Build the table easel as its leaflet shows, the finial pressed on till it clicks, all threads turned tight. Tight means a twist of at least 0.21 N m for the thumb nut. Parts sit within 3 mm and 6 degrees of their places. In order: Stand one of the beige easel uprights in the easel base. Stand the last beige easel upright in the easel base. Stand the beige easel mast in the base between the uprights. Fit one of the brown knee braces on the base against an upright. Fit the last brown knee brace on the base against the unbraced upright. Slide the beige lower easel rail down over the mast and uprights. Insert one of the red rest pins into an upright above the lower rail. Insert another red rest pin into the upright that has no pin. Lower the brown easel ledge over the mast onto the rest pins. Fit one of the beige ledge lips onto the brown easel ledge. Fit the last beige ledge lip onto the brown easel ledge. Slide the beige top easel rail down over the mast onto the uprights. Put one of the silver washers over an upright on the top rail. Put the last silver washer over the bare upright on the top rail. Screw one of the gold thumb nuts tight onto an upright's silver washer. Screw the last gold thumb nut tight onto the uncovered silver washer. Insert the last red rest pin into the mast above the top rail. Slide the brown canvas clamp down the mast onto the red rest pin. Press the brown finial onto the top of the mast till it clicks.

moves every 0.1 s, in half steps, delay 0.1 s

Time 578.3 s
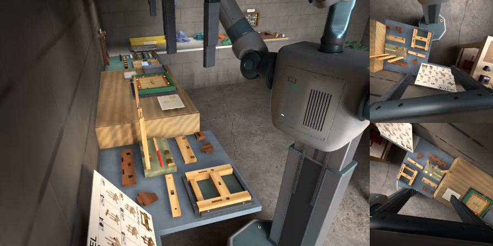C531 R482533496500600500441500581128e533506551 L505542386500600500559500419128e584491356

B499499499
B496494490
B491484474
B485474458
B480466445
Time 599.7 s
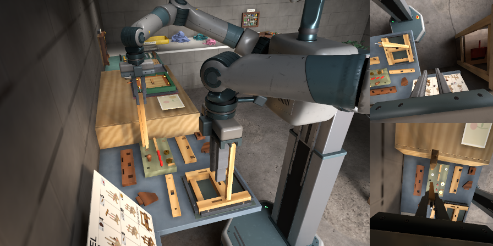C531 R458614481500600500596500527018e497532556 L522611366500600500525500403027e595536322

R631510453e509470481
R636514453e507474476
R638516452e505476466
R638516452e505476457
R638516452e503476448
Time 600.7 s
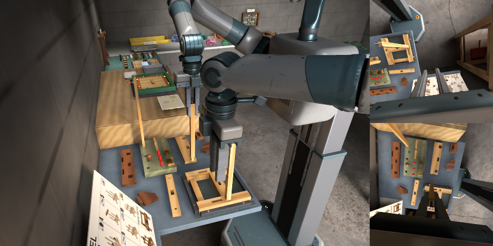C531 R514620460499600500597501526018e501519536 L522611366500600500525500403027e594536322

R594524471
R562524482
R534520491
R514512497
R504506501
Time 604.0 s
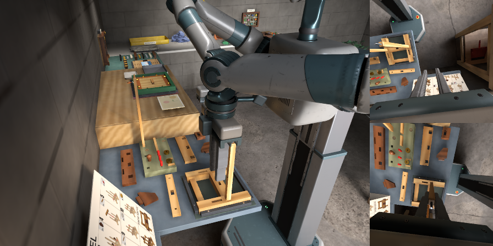C531 R529631455500600500597500526018e500521523 L522611367500600500525500403027e594536322

R503512503
hold
hold
R502498504
hold
hold
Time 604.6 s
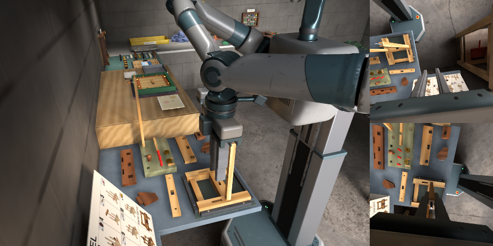C531 R529633455500600500597500526018e500522523 L522611367500600500525500403027e594536322

hold
hold
R501498501500500500510
R501498501500500500509
hold
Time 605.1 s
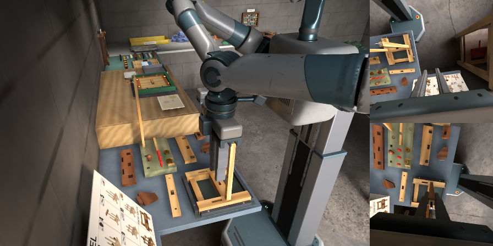C531 R529633455500600500597500526027e500522523 L522611367500600500525500403027e594536322

hold
R503494503
R503486503
R502468504
R500446503
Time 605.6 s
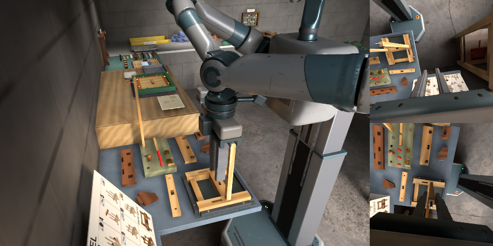C531 R529631455500600500597500526027e501521524 L522611367500600500525500403027e594536322

R500426503
R502414504
R496412507e523462536
R482414516
R460420528
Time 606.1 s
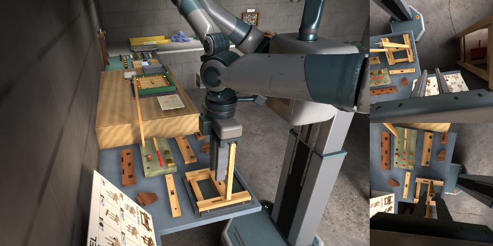C531 R528614456500600499597500526027e505513531 L522611367500600500525500403027e594536322

R436428544
R416436556
R405440564
R400442567501500501511e505514582
R397444567e506514575
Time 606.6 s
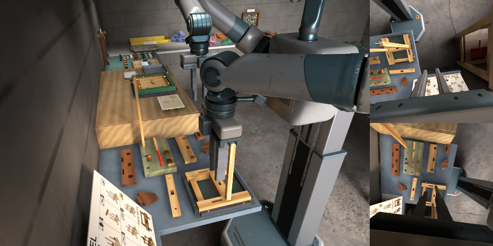C531 R511600466501600499597500526037e506515550 L521611367500600500525500403027e594536322

R397448567e506516569
R397452567e504520562
R394456570e501522554
R393462572e501522545
R390466572e497524538
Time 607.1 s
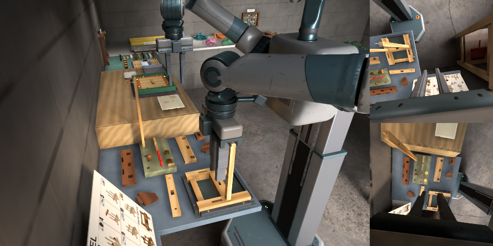C531 R488590480500600500597500526038e507518563 L522611367500600500525500403027e594536322

R390472572e495524531
R390478572e493526524
R390484572e490526516
R388488573e489526509
R388488573
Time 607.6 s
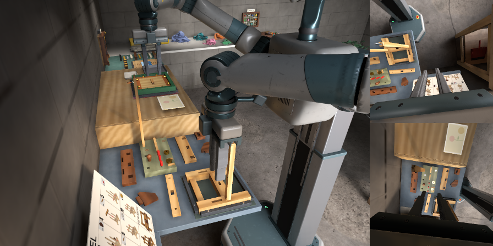C531 R464586494501600500597500526038e506524569 L522611367500600500525500403027e594536322

R397492567
R412498557
R437504542
R462506525
R483506512
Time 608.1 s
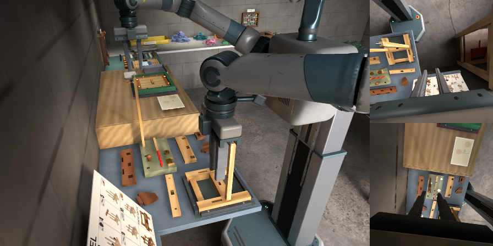C531 R447586505500600500597500526038e503528569 L521611367500600500525500403027e594536322

R494504506
hold
hold
hold
R501506501 L496508513499498501500
R503514500 L488520524499496501500
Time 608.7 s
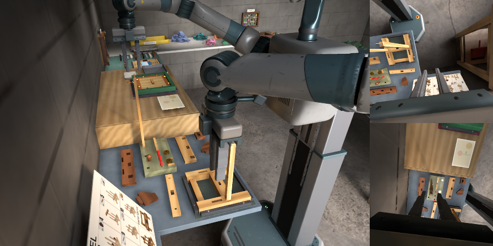C531 R446587506500600500597500526038e503528569 L522611367500600500525500403027e594536322

R501528501 L474542547500494500500
R501540501 L463558567500492500500
R499550501 L454572583500490500500e403502540
R499556501 L448578589501490501540e395504549
R501556501 L447582590501490501540
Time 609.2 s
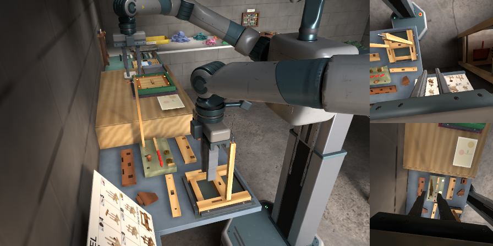C531 R446594506500600500597500526038e502532570 L515621378500600499530499405027e578536329

R501554501 L445584589501490501540
R503548500e490520499 L443584589501488501522
R501540499e491516495 L438584585501488501500
R503528500 L432584579501488501500
R503520500500500500462 L429586574501490501500e398546577
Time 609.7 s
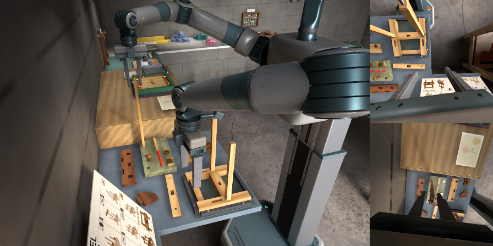C531 R445605506500600500597500526038e500536571 L502639396500600500538500407090e556542342

L422586567500490503500e404552577
L416584561500490503500
L412584554500488503500
L409584549501488501500
L406584543501488501500
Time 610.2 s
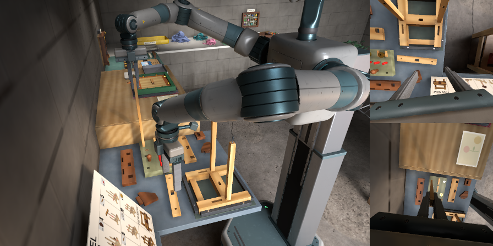C531 R445607506500600500597500526012e500536571 L484658410500600500545500411090e537554357

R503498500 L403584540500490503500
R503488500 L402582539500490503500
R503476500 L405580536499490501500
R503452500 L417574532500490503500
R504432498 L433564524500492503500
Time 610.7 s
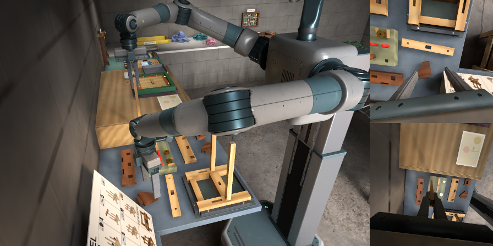C531 R445605506500600500597500526012e501535571 L464676419501600500552499415090e525572375

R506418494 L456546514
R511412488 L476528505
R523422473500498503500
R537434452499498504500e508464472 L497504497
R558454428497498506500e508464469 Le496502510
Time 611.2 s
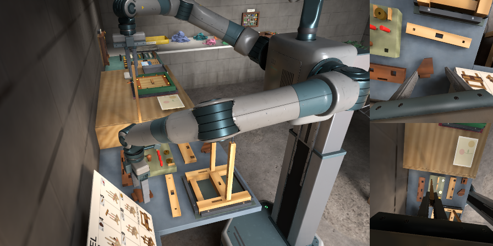C531 R447589504499600500596501526012e503528569 L456684421500600500554500416090e522579381

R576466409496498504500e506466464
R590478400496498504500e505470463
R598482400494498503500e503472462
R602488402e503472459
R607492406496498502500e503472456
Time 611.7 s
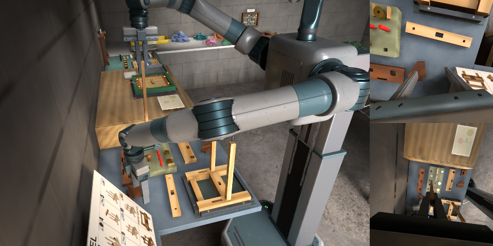C531 R463583485495600497596505527012e505520562 L456684421500600500554500416090e522578382

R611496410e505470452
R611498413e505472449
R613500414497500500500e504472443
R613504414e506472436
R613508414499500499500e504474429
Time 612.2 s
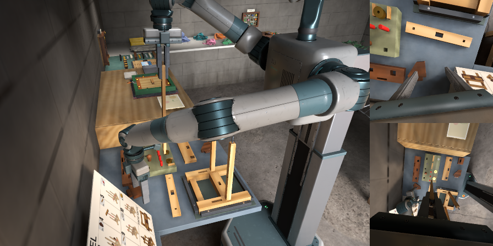C531 R486583467494600495596507528012e507513552 L456684421500600500554500416090e522578382

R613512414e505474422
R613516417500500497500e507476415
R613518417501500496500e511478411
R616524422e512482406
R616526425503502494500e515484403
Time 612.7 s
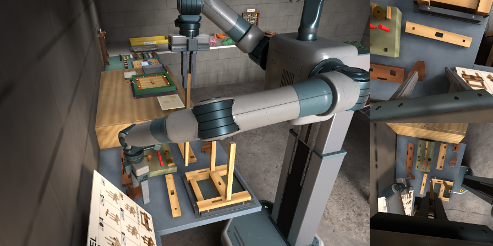C531 R509587449496600496596505528012e510507534 L456684421500600500554500416090e522578382

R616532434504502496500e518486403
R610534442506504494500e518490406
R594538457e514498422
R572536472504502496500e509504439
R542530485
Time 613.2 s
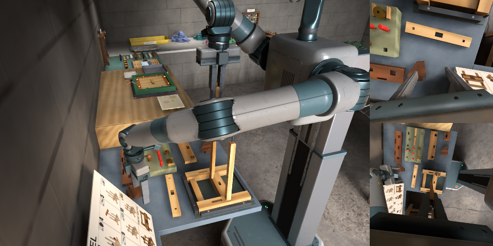C531 R531594436499600499597501526012e514504516 L456684421500600500554500416090e522578382

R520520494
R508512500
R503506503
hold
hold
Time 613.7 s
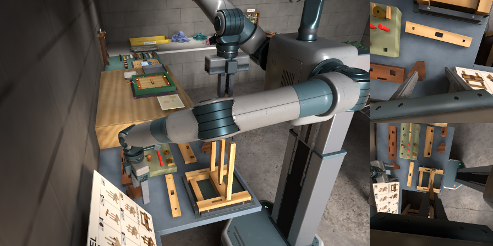C531 R535598435500600500597500526012e514505513 L456684421500600500554500416090e522578382

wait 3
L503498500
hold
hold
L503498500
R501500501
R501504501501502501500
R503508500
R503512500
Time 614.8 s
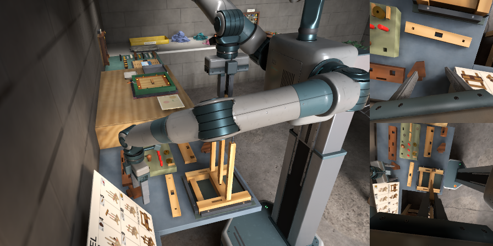C531 R534599435500600500597500525012e514505512 L456684421500600500554500416090e522578382

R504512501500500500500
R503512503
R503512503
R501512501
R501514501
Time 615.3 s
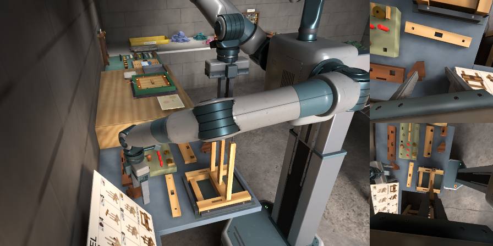C531 R535601435500600500597500525012e514506512 L456684421500600500554500416090e522578382

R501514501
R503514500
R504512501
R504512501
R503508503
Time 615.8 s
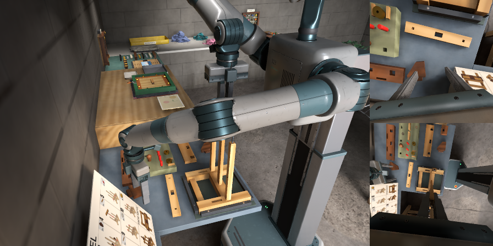C531 R535605435500600501597500525012e513507510 L456684421500600500554500416090e522578382

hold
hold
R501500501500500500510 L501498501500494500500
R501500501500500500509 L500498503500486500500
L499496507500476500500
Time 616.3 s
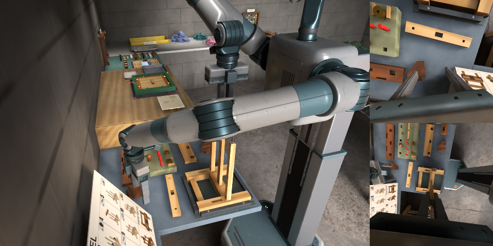C531 R535606435500600501597500525021e513508510 L456684421500600500557500418090e522579382

L497496509500466500500
R503488503 L496494510500460500500
R503474503 L497496511500456500506
R501450501 L496496513500454500500
R503430500e515478519 L496496513500454500500
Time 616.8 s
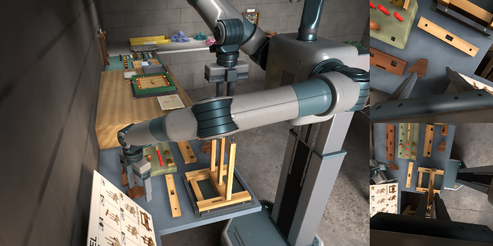C531 R534602435500600501597500525021e513507512 L455684423500600500577500437096e521578384

R501414501499498501500e519472524 L495494511499454501500
R497406503499496501500e518472528 L496494510499454501500
R483406509494490503500e509480542 L496494510500454500500
R464414515490482507500 L495496511500454500500
R433438527486472512500 L495496511500454500500
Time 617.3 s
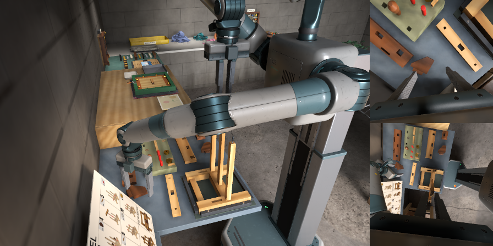C531 R532584436498600498595503530021e517501519 L453683425500600500594500466096e520578387

R407466536483466515519 L495496511500454500500
R393502542481462515500 L495494511500452500500
R392532541481462515500 L495496511500452500500
R402564536479462516500e443576592 L495496511500454500500
R414586532479462516500e447582585 L496496510500454500500
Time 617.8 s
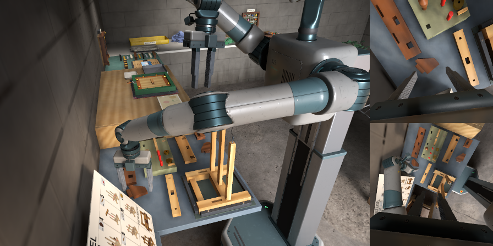C531 R511585443491598482583517552040e507511539 L452683427500600500600500500096e519578390

R428602526481462517500 L497494509500454500500
R437612523481462517500 L499494510499454501500
R444616518481462517500 L496494510499454501500
R448620517481462515500 L496496510501454501500
R452620515481462515500e465616566 L496500510501460501500
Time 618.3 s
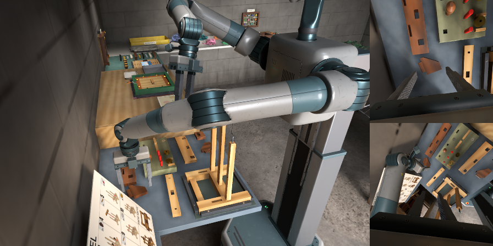C531 R496608448487593465563535569040e497531554 L450682429500600500594500533096e519577394

R455622515481462515500e472616564 L497506506500468500500e499524510
R456622514479462516500e480614561 L500508503500480500500
R459622514479462516500 L503508500500488500500
R461618512479464516500
R463610512481466515500 L504502498
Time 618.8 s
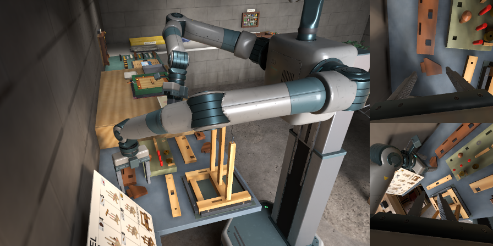C531 R486634450490585448538551577040e493555567 L449684430500600500588500548096e519579394

R471588511486472512500
R479564508490480510500
R489536503494488506500
hold
R501502499
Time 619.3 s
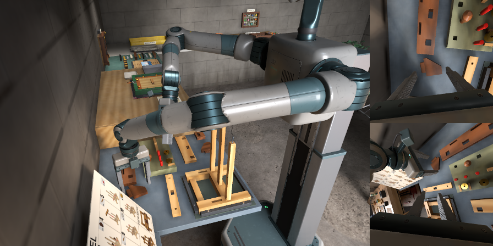C531 R482647452493580441523559577040e493567573 L450684430500600500588500548096e519580394

hold
hold
L503498500
hold
R504498496
R506496494 L503498497
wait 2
